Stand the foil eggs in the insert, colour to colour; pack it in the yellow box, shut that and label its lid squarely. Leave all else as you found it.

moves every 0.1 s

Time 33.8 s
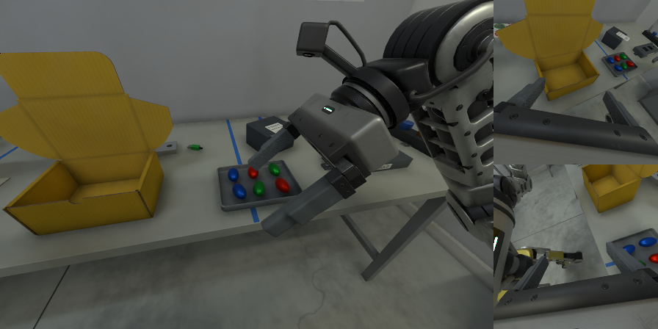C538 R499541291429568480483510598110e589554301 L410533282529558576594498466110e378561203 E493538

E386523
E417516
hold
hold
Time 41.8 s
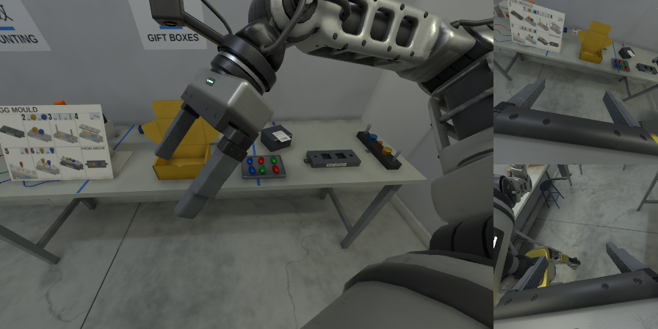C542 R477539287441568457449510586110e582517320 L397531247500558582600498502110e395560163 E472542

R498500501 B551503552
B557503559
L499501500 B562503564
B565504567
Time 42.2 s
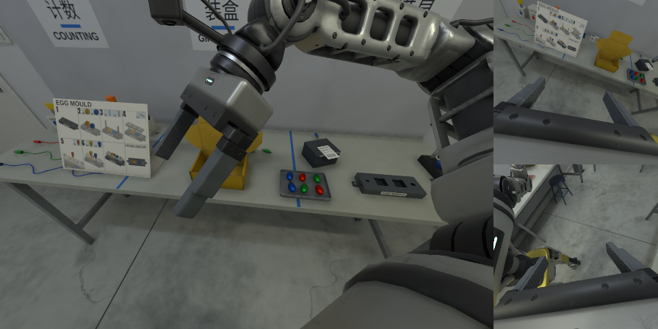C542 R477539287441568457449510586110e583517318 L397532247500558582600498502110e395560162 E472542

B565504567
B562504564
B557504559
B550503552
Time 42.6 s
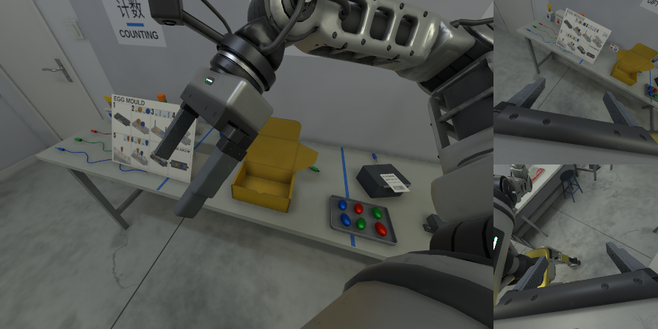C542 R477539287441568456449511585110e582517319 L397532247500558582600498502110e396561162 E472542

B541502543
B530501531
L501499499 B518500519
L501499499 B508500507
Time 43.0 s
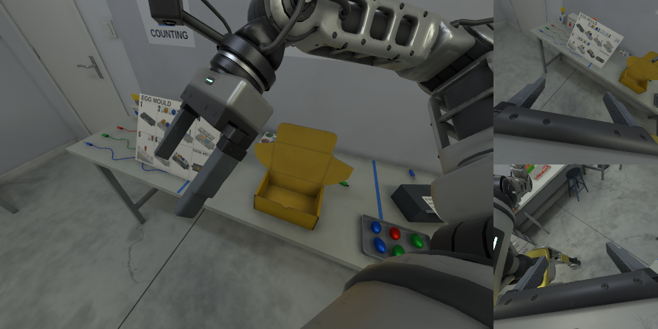C542 R477539287441568456449511585110e580517322 L397532247500558582600498501110e396560162 E472542

B509500500
L501500500 B520500498
B535500498
B548500497
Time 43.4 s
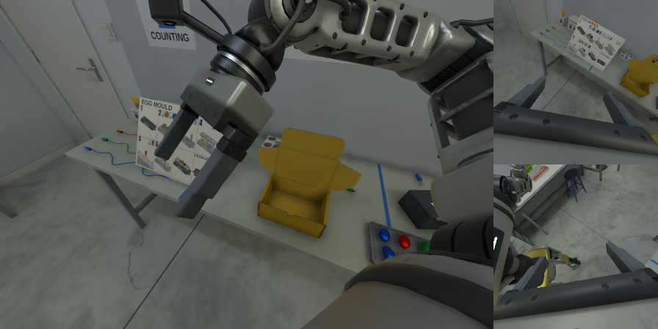C542 R477539287441568457449510586110e580517321 L397532247500558582600498502110e396560161 E472542

B557500496
B561499496
B561499496
B558500496
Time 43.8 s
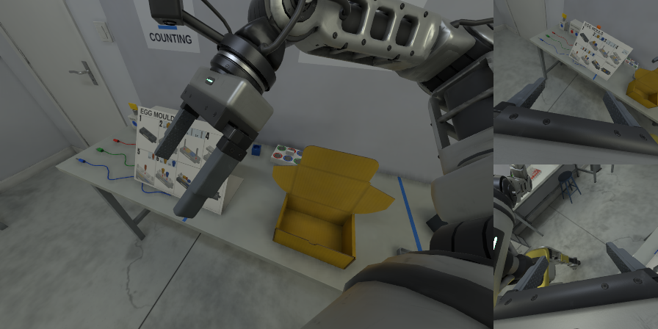C542 R477539287441568457449510586110e580517320 L397532247500558582600498501110e397560160 E472542

B551500497
B540500497
B527500498
B513500499
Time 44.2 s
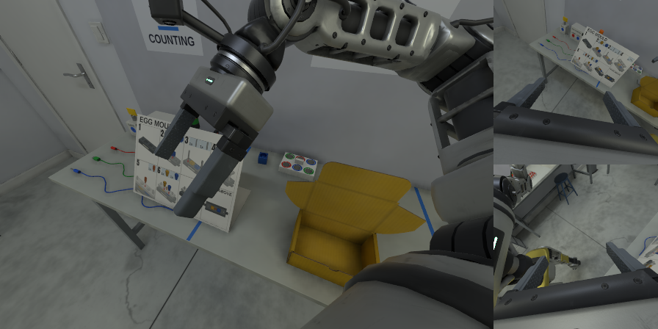C542 R477539287441568456449511586110e579517323 L397532247500558581600498501110e395560162 E472542

hold
hold
hold
hold
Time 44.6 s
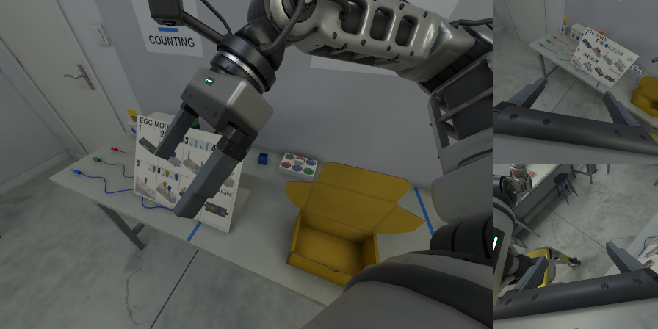C542 R477539287441568457449510586110e579517323 L397532247500558582600498502110e395560163 E472542

hold
hold
R502500511500504499460
R504500525500509499460
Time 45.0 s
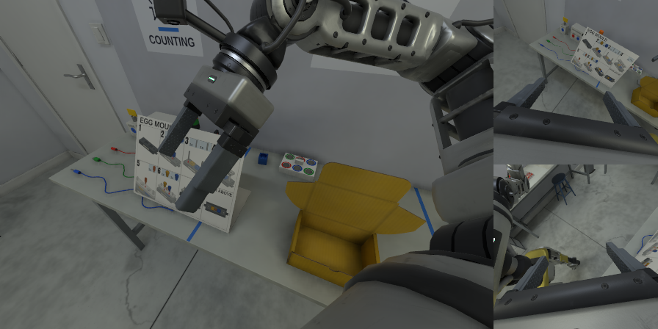C542 R477539289440568458451511587110e580517323 L397532247500558582600498502110e395560163 E472542

R506500540499513498460
R508500550499517498474
R508500555499519498500
R509500555499519497500
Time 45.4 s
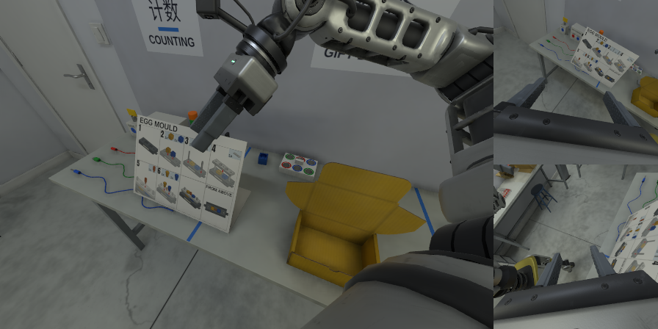C542 R481539312433569474476513596054e586519320 L397532247500558582600498501110e395560163 E472542

R509500555500519497500
R509500555500519497500e505497496
R509500555500519497500
R509499555500520498500
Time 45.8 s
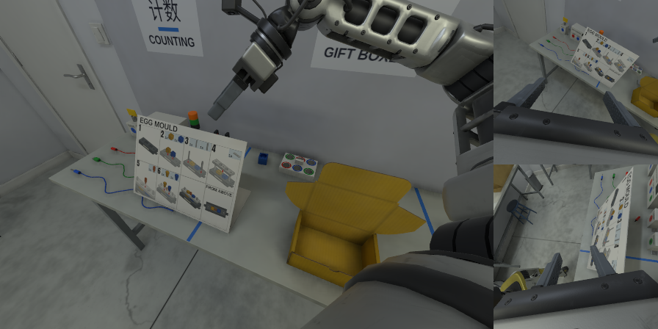C542 R485539336431572493505515599054e589519318 L397532247500558582600498502110e395560163 E472542

R510500555499520498500
R510500555499519497500
R510500555500519497500
R510500555500519497500
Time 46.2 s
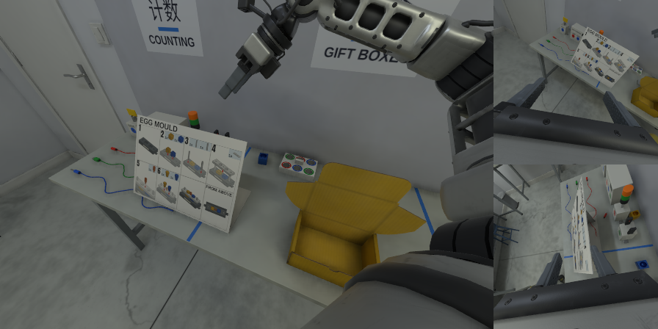C542 R490539360435575511533516593054e587518320 L397532247500558582600498502110e395560163 E472542

R511500555500519498500e487492506
R511500554500519498500
R512501553500520497500
R513504551499520497500
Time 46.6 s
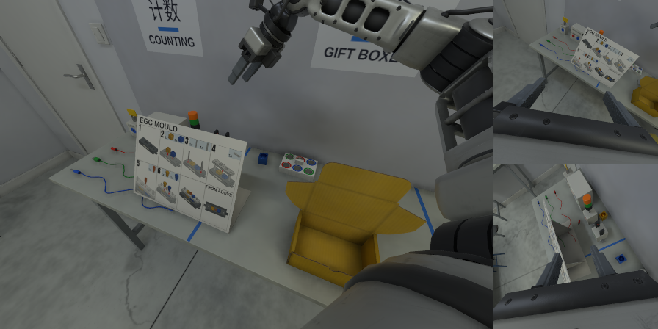C542 R495540383443578528559515579054e581516322 L397532247500558582600498502110e395560163 E472542

R517509548499519497500
R521515543500519497500
R526522537500519498500
R530528531500519498500
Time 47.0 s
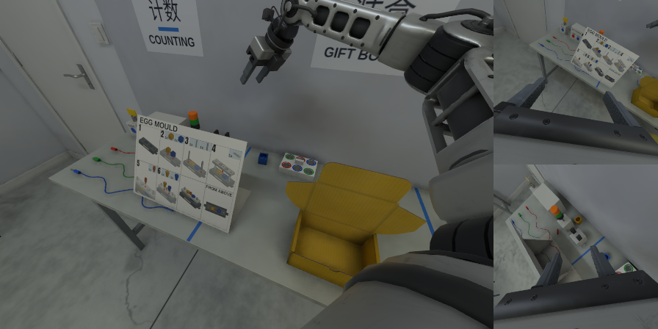C542 R505547400456580541579513559054e576516325 L397532247500558582600498502110e395560163 E472542

R533533524500519497500
R533536518500519497500e509505497
R532538509500519498500
R532539502499519498500
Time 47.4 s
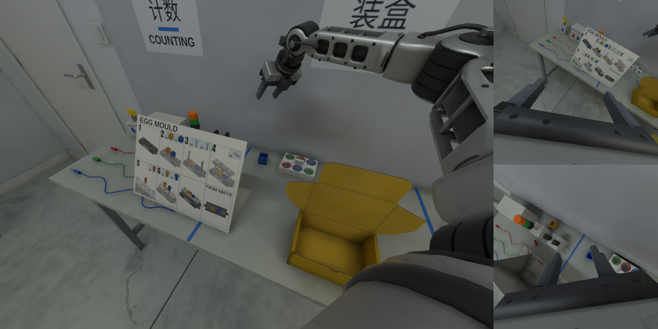C542 R518561407470581550592511538054e580519323 L397532247500558582600498502110e395560163 E472542

R532541495499519497500
R531542491499519497500
R531542488499519497500
R531543486499520498500
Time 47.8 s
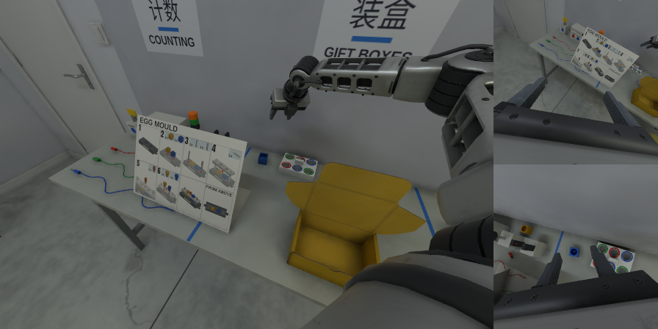C542 R533581402491583555600506507054e586524321 L397532247500558582600498501110e395560163 E472542

R531543486500520498500
R531543486499519497500
R532543487499519497500
R531542487499519498500e501510500
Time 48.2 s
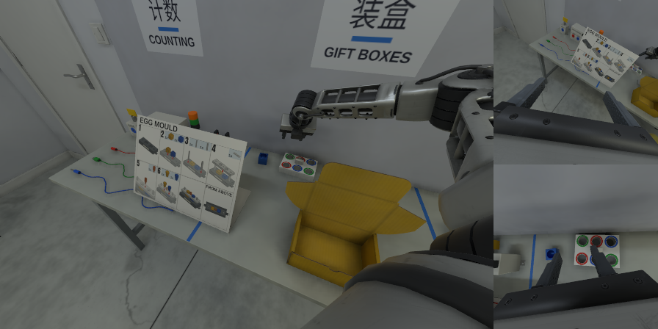C542 R545597397508584554598503482054e589529319 L397532247500558582600498501110e395560163 E472542

R528538487499517498500e499507501
R523532489499515498500
R515522492500510499500
R508512496500505499500
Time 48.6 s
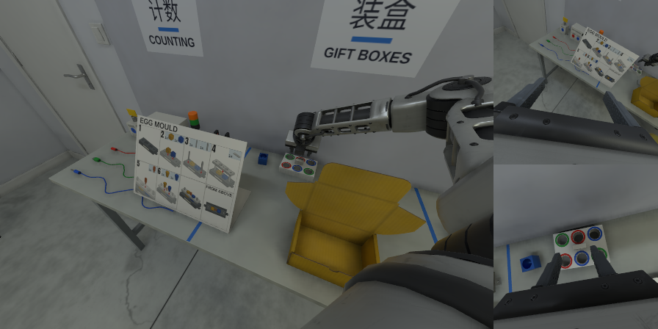C542 R555612392521584550592501460054e589533320 L397532247500558582600498501110e395561163 E472542

R505506498500503499500
R502503499
R501502499
hold
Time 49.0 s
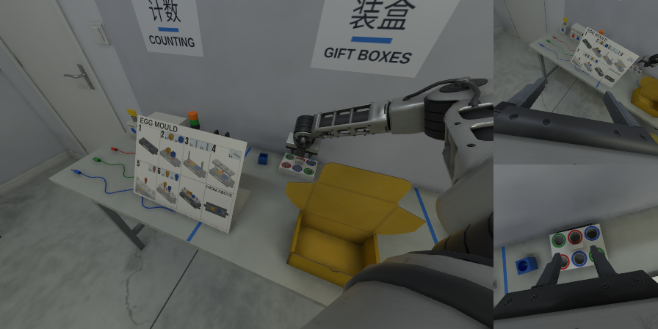C542 R556614392523584550591500458054e589533320 L397532247500558582600498502110e395561163 E472542

hold
hold
R500507502
R501515504
R503523507
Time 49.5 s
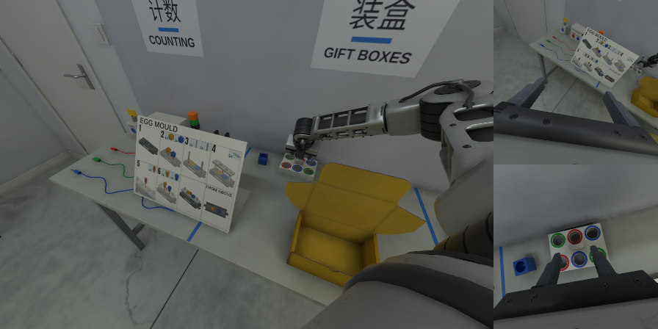C542 R556617393523584550591500459054e587535321 L397532247500558582600498502110e395561163 E472542

R504526509500501500500
R504525510
R503522510
R503517507
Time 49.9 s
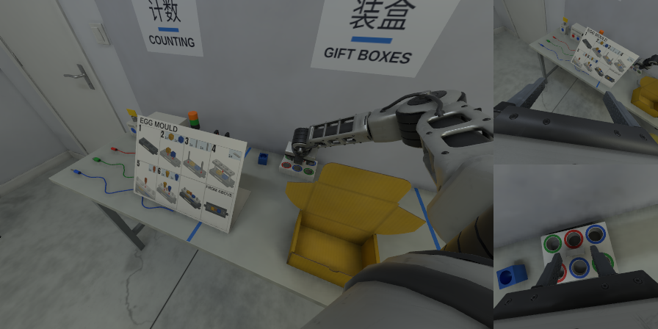C542 R558626396524584549591500458054e582540323 L397532247500558582600498502110e395561163 E472542

R502510504
R501504502
hold
hold
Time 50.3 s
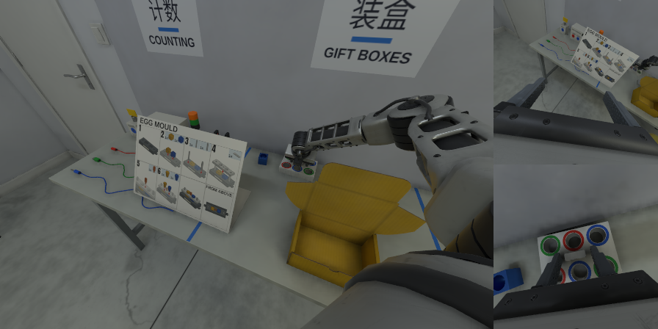C542 R559630398523584549591500458054e580541324 L397532247500558582600498501110e395561163 E472542

R500500500500500500479
hold
hold
R500500500500500500497
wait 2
R500494500
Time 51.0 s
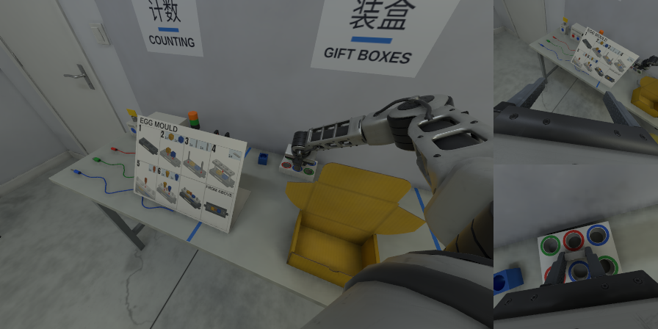C542 R559630398523584549591500458035e580541324 L397532247500558582600498502110e395561163 E472542

R499487499500499500500
R496477496500496500500e511485496
R493468493500492500500
R488462489500488500500
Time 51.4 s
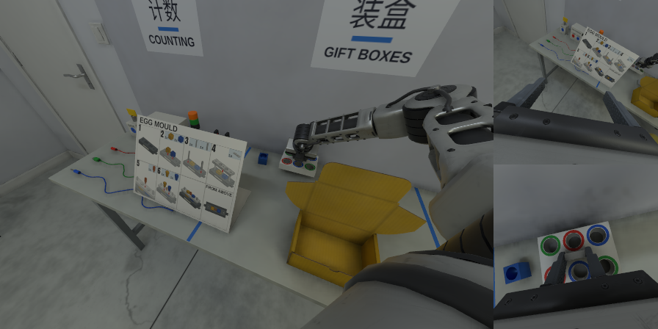C542 R557621396520584551593500463035e585536322 L397532247500558582600498502110e395560163 E472542

R484458486500484500500
R483457485500481500500
R483456486499481500500
R485456488499481500500
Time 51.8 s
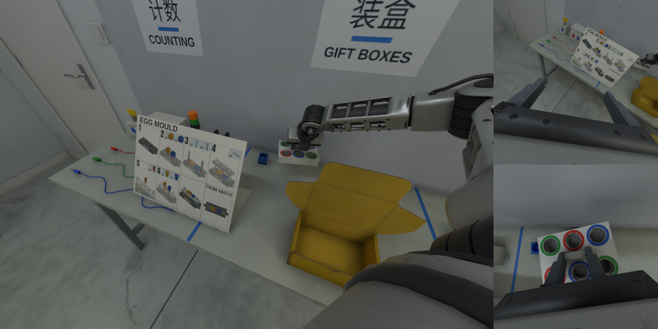C542 R550602390506584554599500489035e596530314 L397531247500558582600498501110e395560163 E472542

R487455490500481500500
R489455492500481500500
R491455495500481500500
R492455497500481500500
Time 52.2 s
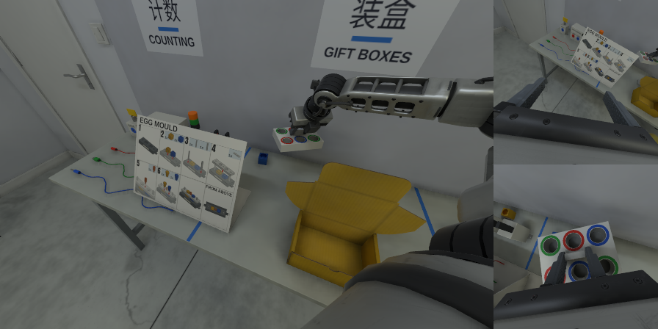C542 R545583386491584554599500517035e602528308 L397531247500558582600498501110e395560163 E472542

R494456497500480500500e505493493
R493459495500480500500
R492463492500481500500
R492469489499481500500
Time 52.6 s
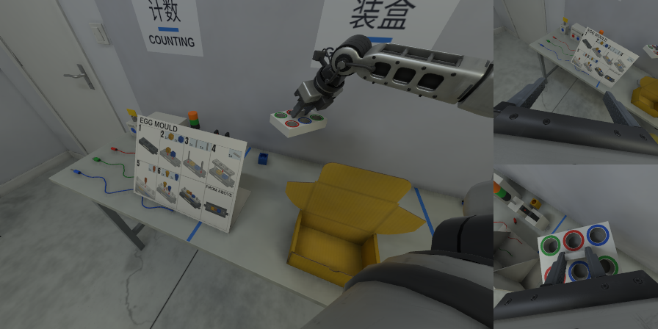C542 R542565384476584549589500545035e605526305 L397532247500558582600498501110e395560163 E472542

R491473486500481500500
R490478483500481500500
R488483479500481500500
R487488477500481500500
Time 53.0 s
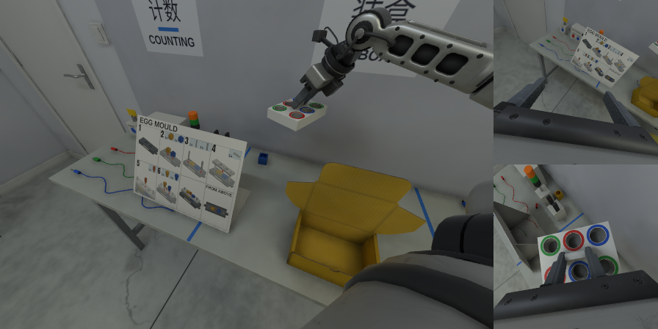C542 R537555377463584540573500568035e606526304 L397532247500558582600498502110e395560163 E472542

R487491475500481500500
R488492474500481500500
R488492473500481500500
R488492473500481500500
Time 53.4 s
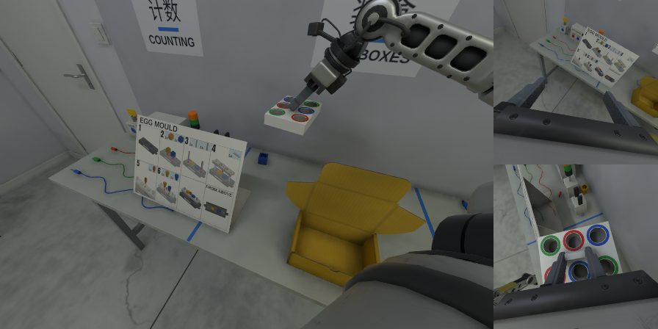C542 R532551366453584528551500586035e607526302 L397532247500558582600498502110e395560163 E472542

R488492474499481500500
R489493477499483500500
R491494480500485500500
R494496486500490500500
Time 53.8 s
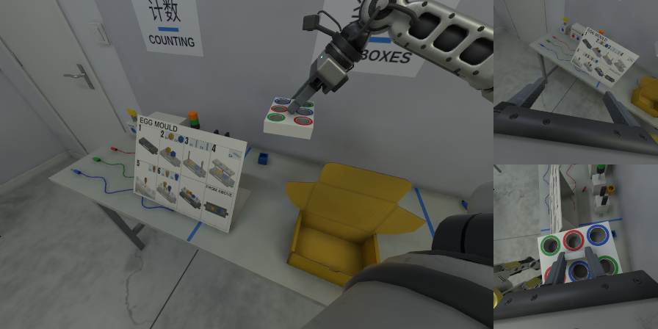C542 R527548355448584515527500596035e607526302 L397532247500558582600498502110e395560163 E472542

R497498493500495500500
R498499497500498500500
R499499498500498500500
R499499498
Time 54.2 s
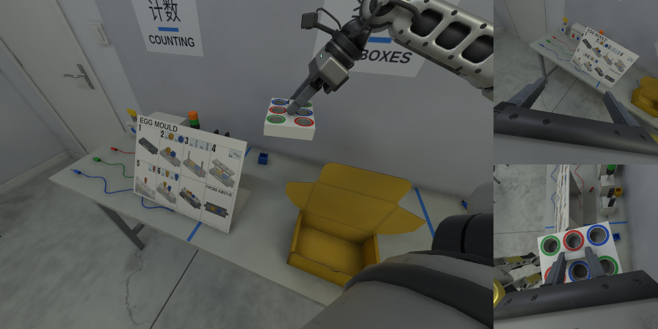C542 R526547353447584512522500597035e607526302 L397532247500558582600498501110e395560163 E472542

hold
R500500500
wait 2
B498500495
B495500485
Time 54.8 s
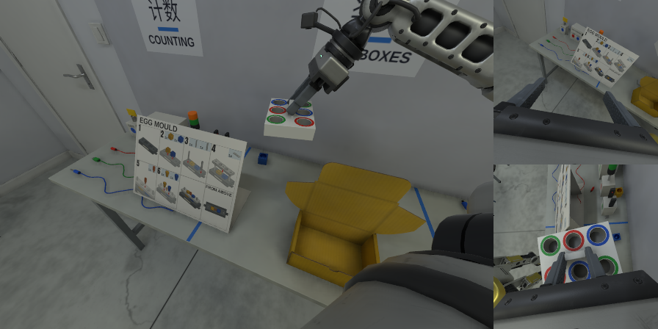C542 R526547353447584512521500598035e607526302 L397532247500558582600498501110e395560163 E472542

B493500474
B490500464
R501500500 L500500501 B487501454
B485501446
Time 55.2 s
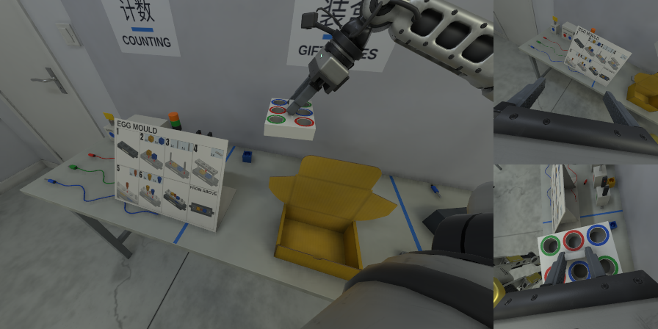C542 R526548353447584512521500598035e607526302 L397532247500558582600498501110e395560163 E472542

R502499499 B483501438
B481501432
L501500500 B480501427
B479501423
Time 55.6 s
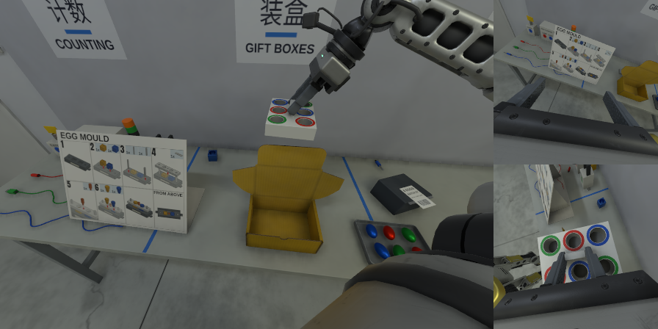C542 R527547353447584512521500598035e607526302 L397532247500558582600498501110e395560163 E472542

L500500500 B479502420
B478502420
B478502421
R500500499 B479501423
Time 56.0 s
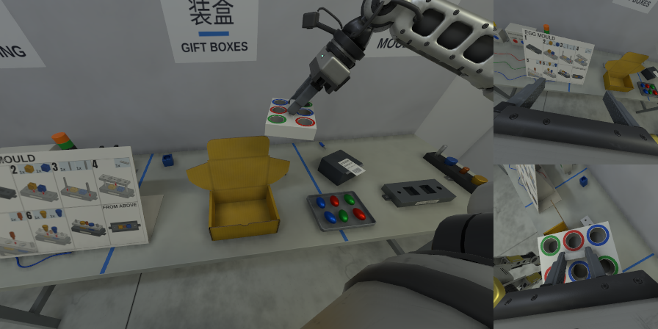C542 R527547353447584512521500598035e607526302 L397532248500558582600498501110e395560163 E472542

B480501426
B481501431
B483502437
B485501445
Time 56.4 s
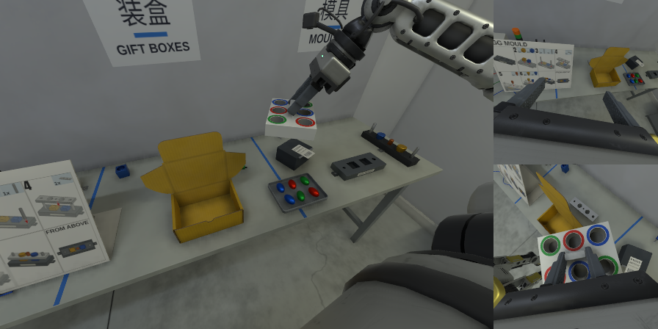C542 R527547353447584512521500598035e607526302 L397532247500558582600498501110e395560163 E472542

B487501454
R499500501 B490500463
B493500473
R498500500 L499500499 B496500484
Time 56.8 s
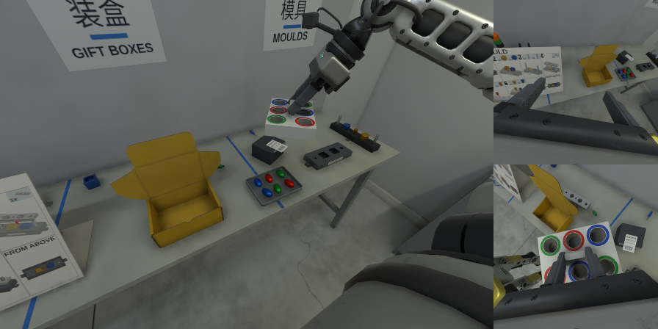C542 R527547353447584512521500598035e607526302 L397532247500558582600498502110e395560163 E472542

R498500501
hold
hold
hold
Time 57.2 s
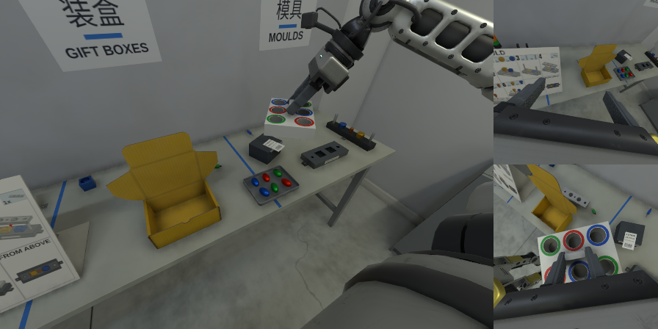C542 R526547353447584512521500598035e607526302 L397532247500558582600498502110e395560163 E472542

hold
R500500500
R500503500e500503500 L500503500e500503500
R500508500e500508500 L500508500e500508500
R500513500e500514500 L500513500e500513500
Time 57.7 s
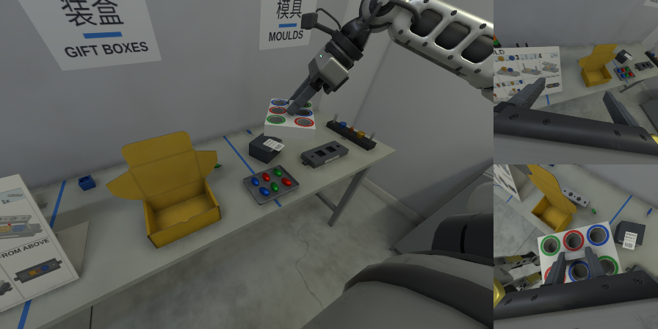C542 R526548353447584512521500598035e607526302 L397532247500558582600498502110e395560163 E472542

R500518500e500518500 L500518500e500518500
R500522500e500521499 L500523500e501522500
R500526500e501523499 L500526500e503526499
R500523500e501521499 L500524500e502523499
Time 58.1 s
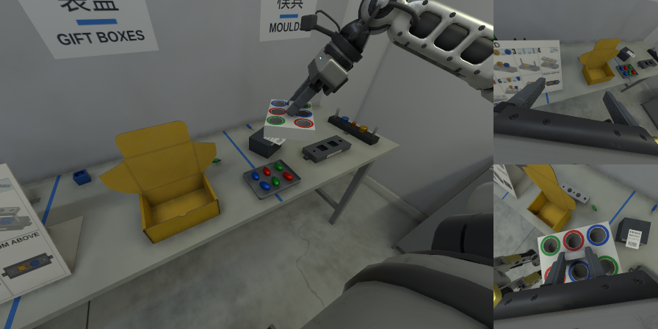C542 R526549353447584512521500598035e607526302 L397533247500558582600498502110e396562163 E472542

R500522500e500521500 L500522500e501522500
R500519500e500520500 L500520500e499520500
R500522500e500521500 L500521500e500521500
R500520500e500521500 L500520500e500520500
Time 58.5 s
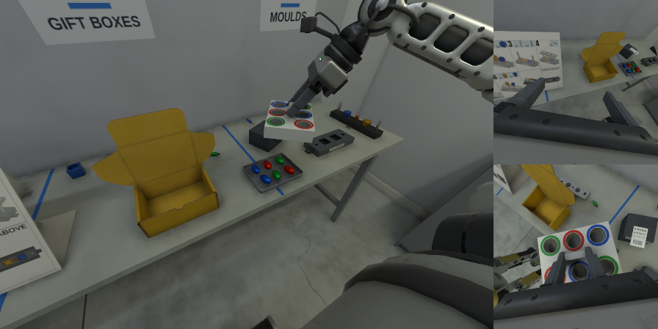C542 R526549353447584512521500598035e607526302 L397533247500558582600498502110e396562162 E472542

R500519500e500520500 L500519500e500519500
R500518500e500519500 L500519500e499518500
R500520500e500520500 L500520500e499520500
R500521500e500521500 L500521500e500521500
